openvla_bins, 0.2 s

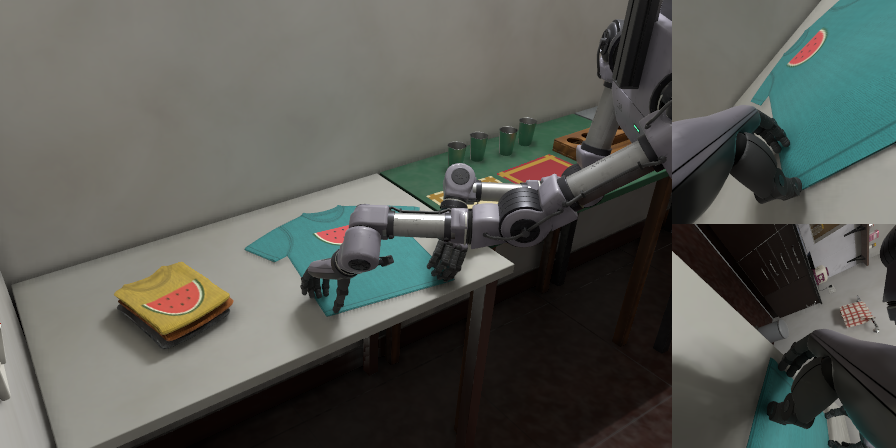R 251 109 1513, -43 84 32, 20 44 -88, 45, tips 14 17 124, 23 77 125, 5 77 125, -14 78 122, -35 78 109. L -15 171 1420, -13 87 47, 50 47 -73, 45, tips 15 -17 125, 23 -77 125, 5 -77 125, -13 -77 122, -34 -78 109. Base. Camera 1703, -2 -85 -52

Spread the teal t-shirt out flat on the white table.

128 128 128 128 128 128 121 129 128 129 128 128 128 128 128 128 128 128 128 128 128 128 128 130 129 128 128 128 120 128 128 128 128 128 128 128 128 128 128 128 128 128 128 128 128 128 128
